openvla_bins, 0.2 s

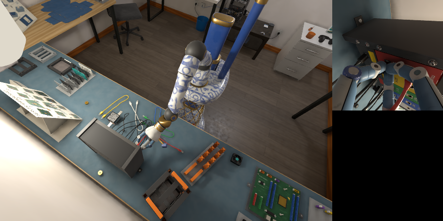R -144 203 828, -68 72 14, -61 -45 -65, 2, tips 0 -11 146, 4 2 143, -9 8 146. Base. Camera 953, 7 -52 -85

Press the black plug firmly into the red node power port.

129 127 129 128 128 128 0 128 128 128 128 128 128 128 128 128 128 128 128
